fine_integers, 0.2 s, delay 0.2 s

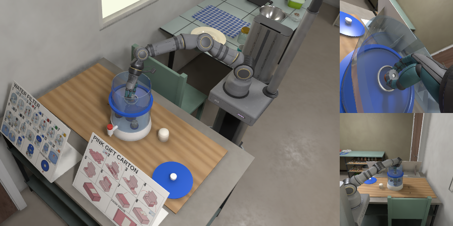R 544 -343 233, 0 0 -100, 97 23 0, 26, tips 13 18 104, 20 57 105, 6 57 105. Base. Camera 1317 350 1317, -57 -34 -75, -61 78 11
54370,-34327,23332,19521,24595,60,2599,1273,1831,10431,1965,5651,10496,565,5728,10516,0,0,0

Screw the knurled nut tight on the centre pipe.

54418,-34351,23256,25342,18622,-82,1022,1319,2777,10230,1935,5207,10410,464,5131,10319,10,-1,0
